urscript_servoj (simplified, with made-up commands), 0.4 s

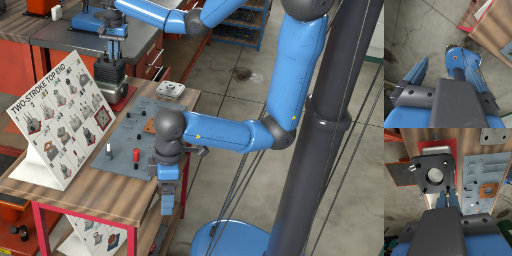R joints 15 33 68 0 -102 81, 610 -355 1011, 0 0 -100, -99 10 0, 10. L joints 26 -7 120 0 -113 -16, 347 347 990, 0 0 -100, 17 -99 0, 94. Torso joints 825. Base. Camera 309 1145 1775, -1 -81 -58, -100 -4 8
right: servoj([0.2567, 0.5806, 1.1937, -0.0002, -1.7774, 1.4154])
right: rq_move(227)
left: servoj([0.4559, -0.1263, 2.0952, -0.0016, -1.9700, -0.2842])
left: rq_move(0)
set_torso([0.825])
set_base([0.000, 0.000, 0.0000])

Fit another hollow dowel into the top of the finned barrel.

right: servoj([0.2568, 0.5767, 1.1488, 0.0001, -1.7286, 1.4153])
right: rq_move(255)
left: servoj([0.4542, -0.1252, 2.0940, -0.0021, -1.9706, -0.2828])
